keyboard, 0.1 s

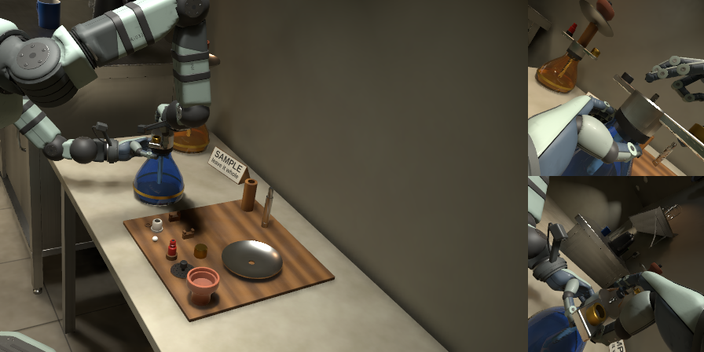R -164 636 1372, -11 91 40, -27 -42 87, 75, tips 10 -2 104, 20 86 105, 5 86 105, -9 34 56. L -165 709 1402, 92 -1 -40, -40 1 -92, 46, tips 16 -4 104, 18 -61 105, 4 -65 105, -10 -72 102. Base. Camera 834, 7 46 88, 99 -15 0

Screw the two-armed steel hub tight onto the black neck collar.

R> a7 thumb 2 1 0 L> x15
